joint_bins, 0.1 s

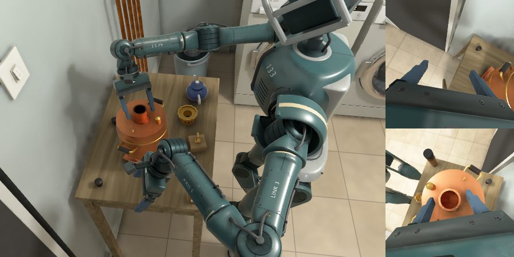R joints 79 -11 -59 38 -91 98 -83, 506 119 250, -34 39 -85, 76 65 0, 75. L joints 116 87 -119 131 61 -76 -109, 410 388 233, 45 20 -87, 39 -92 -1, 100. Torso joints 442. Base. Camera 160 772 1074, 15 -60 -79, -96 -26 2

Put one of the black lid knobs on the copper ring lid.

135 128 130 124 130 132 130 174 122 119 127 131 127 131 134 139 128 128 128 128
